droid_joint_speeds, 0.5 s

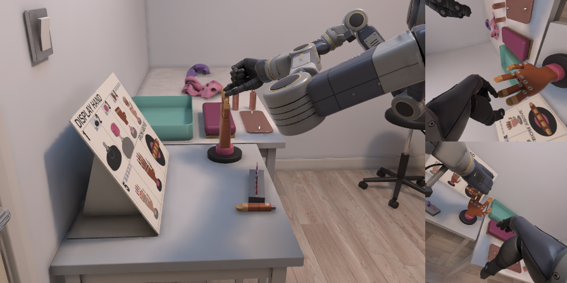R joints 91 30 -60 127 53 -89 -13, 400 -301 221, 19 5 -98, 95 25 20, 96, tips 15 -12 123, 21 106 124, 4 106 125, -13 107 122, -28 104 102. L joints -1 63 -84 85 -4 -69 7, 570 -111 220, 82 34 -46, -40 92 -3, 17, tips 15 -24 124, 15 -68 125, 6 -44 74, -10 -40 66, -22 -39 60. Torso joints 598. Base. Camera 273 883 494, 30 -87 -38, -94 -33 0

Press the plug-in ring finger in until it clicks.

[0.02, -0.02, -0.01, 0.02, -0.01, -0.01, -0.01, 0.00, 0.000, 0.000, 0.000, 0.000, 0.000, 0.000, 0.000, 0.000, 0.000, 0.000, 0.000, 0.000, 0.000, 0.000, 0.000, 0.28, 0.01, 0.14, 0.36, 0.45, -0.12, -0.16, 0.82, 0.000, 0.000, 0.000, -0.001, -0.002, 0.000, 0.000, 0.000, 0.000, 0.000, 0.000, 0.000, 0.000, 0.000, 0.000, 0.003, 0.000, 0.000, 0.000]
